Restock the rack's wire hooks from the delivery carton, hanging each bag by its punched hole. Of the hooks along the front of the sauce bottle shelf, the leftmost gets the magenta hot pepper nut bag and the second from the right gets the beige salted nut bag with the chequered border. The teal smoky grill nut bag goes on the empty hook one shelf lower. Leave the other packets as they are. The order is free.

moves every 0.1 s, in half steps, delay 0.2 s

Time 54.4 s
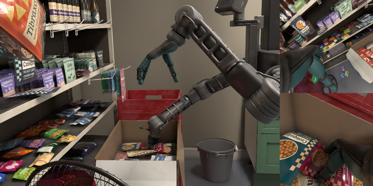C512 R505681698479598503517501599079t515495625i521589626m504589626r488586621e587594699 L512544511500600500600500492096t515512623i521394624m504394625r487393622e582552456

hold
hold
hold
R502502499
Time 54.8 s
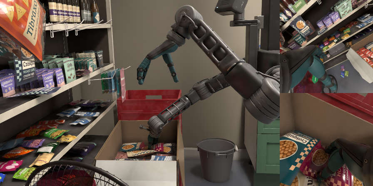C512 R505681698479598503517501599079t515495625i521589626m504589626r488586621e587594699 L512544511500600500600500492096t515512623i521394624m504394625r487393622e582552456

hold
Rt500506501i500497500m500498500
Rt500513501i500494500m500496499
Rt500519502i500490500m500494499
Rt500518501i500491500m500494500r500497500
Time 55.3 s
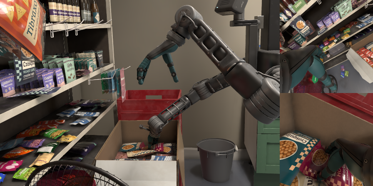C512 R505681698479598503517501599076t516497625i521587626m504589626r488586621e587594699 L512544511500600500600500492096t515512623i521394624m504394625r487393622e582552456

Rt500516500i500492500m500494500r500495500
Rt500513498i500494499m500494499r499494500
Rt500511498i500494499m500494499r499493500
Rt500511497i500493498m500493499r499491500
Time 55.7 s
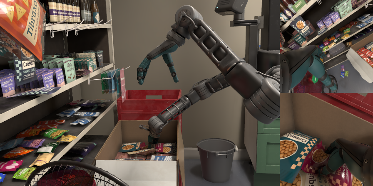C512 R505682698479598503517501599053t516512626i521578626m504583625r488584621e587594699 L512544511500600500600500492096t515512623i521394624m504394625r487393622e582552456

Rt500515497i500488498m500488499r500486500
Rt500515497i500488498m500488499r500486500
Rt500513497i500490499m500490499r500488500
Rt500512497i500492499m500492499r500497499
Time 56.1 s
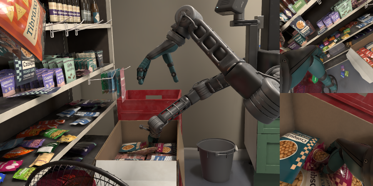C512 R505682698479598503517500599035t516521624i521569624m504573624r488575622e587594699 L512544511500600500600500492096t515512623i521394624m504394625r487393622e582552456

Rt500511498i500493500m500493500r500496499
Rt500510498i500493499m500494500r500496499
Rt500510498i500494499m500494500r500497499
Rt500511497i500493498m500494499r500497499
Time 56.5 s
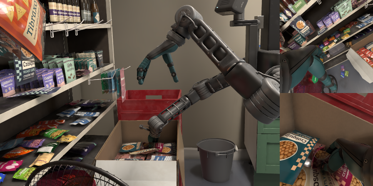C512 R505682698479598503517500599017t516529623i521560624m504564624r488572622e587594699 L512544511500600500600500492096t515512623i521394624m504394625r487393622e582552456

Ri500494499m500495499
Rt500509497i500495499m500495499r500497499
Rt500509498
Rt500509498i500495499m500496500
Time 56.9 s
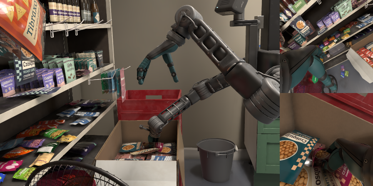C512 R505682698479598503517500599007t516534622i521554623m504558624r488572622e587594699 L512544511500600500600500492096t515512623i521394624m504394625r487393622e582552456

Rt500509498r500498500
Rt501510497i500494498m501495499
Rt501511497i499493498m501495499
hold
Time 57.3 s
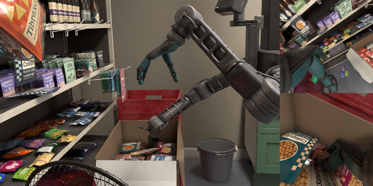C512 R505682698479598503517500599004t516535622i521553623m504556624r488572622e587594699 L512544511500600500600500492096t515512623i521394624m504394625r487393622e582552456

hold
Rt500512496i500493498m500495498
Ri500492498
hold
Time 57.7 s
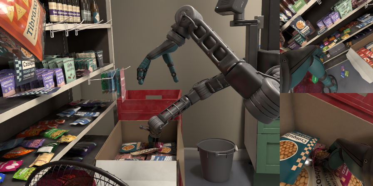C512 R505682698479598503517500599003t516535623i520552624m505554624r488572622e587594699 L512544511500600500600500492096t515512623i521394624m504394625r487393622e582552456

Rt501513496m500495499
Ri500492497
Rt501514496
Rt501515495i499491497m500495498
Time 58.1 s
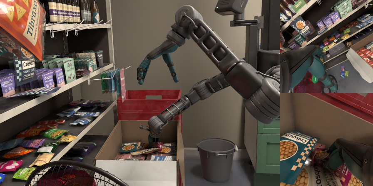C512 R505682698479598503517500599002t516535623i521551625m504552625r488572622e587594699 L512544511500600500600500492096t515512623i521394624m504394625r487393622e582552456

hold
Rm500494498
Rt501516495i499491496
Ri500490496
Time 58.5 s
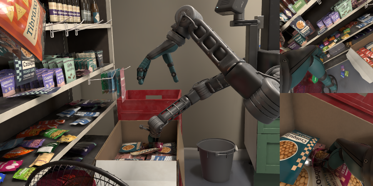C512 R505682698479598503517500599001t516535623i520551625m504552625r488572622e587594699 L512544511500600500600500492096t515512623i521394624m504394625r487393622e582552456

hold
Rm501494497
R502498499t500517494
R501488497i498490496
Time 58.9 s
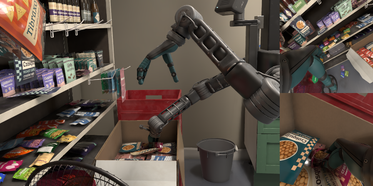C512 R505682698479598503517500599001t516535624i522551625m504552626r488572622e587594699 L512544511500600500600500492096t515512623i521394624m504394625r487393622e582552456

R501478497m500493497
R502472499
R500470500r500497499
R500468500
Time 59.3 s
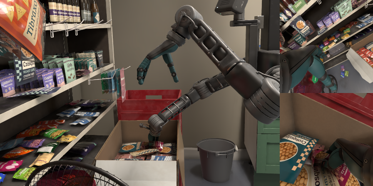C512 R505678697479598503517501599001t516536624i521551625m504552626r488570622e588592701 L512544511500600500600500492096t515512623i521394624m504394625r487393622e582552456

R499468498i499489495
R502470499
R502474499t501517494
R500484500
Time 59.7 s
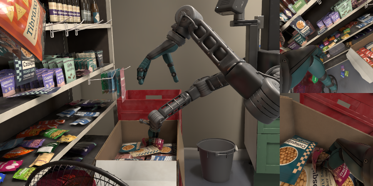C512 R506671697479598503517501599001t516536624i521551625m504552626r488568621e588590703 L512544511500600500600500492096t515512623i521394624m504394625r487393622e582552456

hold
hold
hold
hold
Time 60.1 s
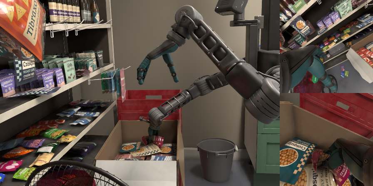C512 R506669697479598503517501599001t516536624i522551625m504552626r488568621e588589704 L512544511500600500600500492096t515512623i521394624m504394625r487393622e582552456

hold
hold
hold
hold
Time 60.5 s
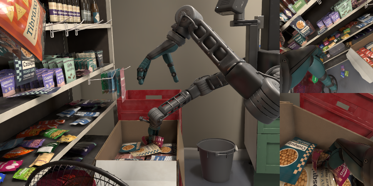C512 R506669697479598503517501599000t515536624i522550625m504552626r488568621e588589704 L512544511500600500600500492096t515512623i521394624m504394625r487393622e582552456

hold
hold
hold
hold
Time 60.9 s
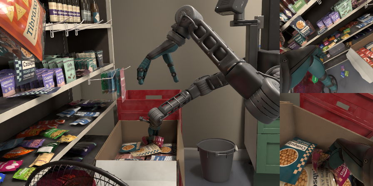C512 R506669697479598503517501599000t514536624i522550625m504552626r488568621e588589704 L512544511500600500600500492096t515512623i521394624m504394625r487393622e582552456

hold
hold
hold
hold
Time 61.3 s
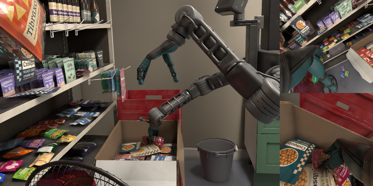C512 R506669697479598503517501599001t515535624i522550625m504552626r488568621e588589704 L512544511500600500600500492096t515512623i521394624m504394625r487393622e582552456

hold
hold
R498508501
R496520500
